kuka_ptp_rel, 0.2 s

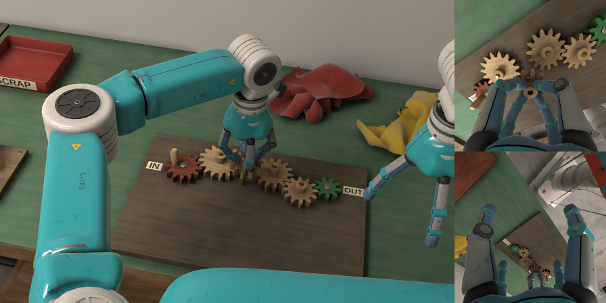R joints 100 51 -60 118 114 -99 3, 331 -119 244, 0 0 -100, 0 100 0, 126, tips 0 -73 123, 72 0 123, 0 72 123, -72 0 123. L joints 87 37 -73 76 -88 89 -24, 534 125 92, 0 0 -100, 15 -99 0, 18, tips 0 16 121, 15 0 121, 0 -15 121, -15 0 121. Torso joints 425. Camera -208 138 843, 71 2 -71, 7 -100 4

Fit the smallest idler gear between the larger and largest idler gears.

L: PTP_REL {A1 -0.05, A2 -0.16, A3 -0.05, A4 -0.28, A5 -0.06, A6 -0.08, A7 -0.15}
L: GRIP(2.8)
